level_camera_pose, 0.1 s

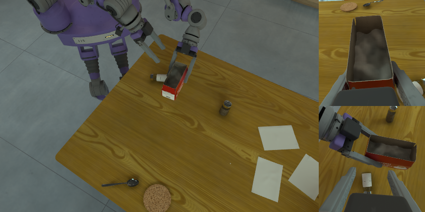R -13 660 593, 55 82 -17, -31 1 -95, 60. L 59 755 546, -33 61 -72, -91 0 42, 65. Camera 1608, -2 88 48, 100 2 0
R497665398555582483469501405060 L515689386467561428409500542065

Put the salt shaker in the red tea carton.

R489675400559579486476501403060 L513687382469560426407499538059
